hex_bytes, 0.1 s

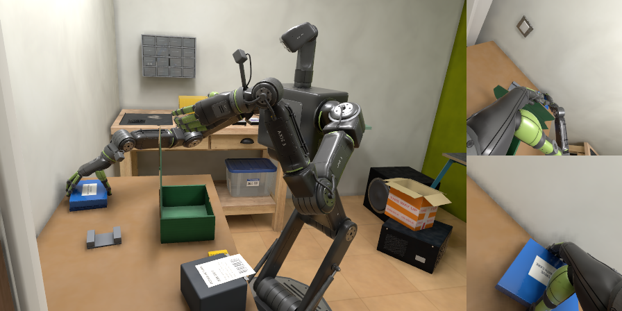R -482 516 1041, -11 99 -4, -92 -11 -37, 96, tips 15 -18 120, 21 113 121, 4 110 124, -12 110 120, -28 103 103. L -99 155 875, -52 14 84, 75 -41 52, 96, tips 15 12 123, 21 -106 124, 4 -106 125, -13 -107 122, -28 -104 102. Base. Camera 547, 2 32 95, 100 -5 0

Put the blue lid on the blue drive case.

7F080D808800800800000800800800800800800800800800800800800800800800800800800800800800000800800800800800800800800800800800800800800800800800800
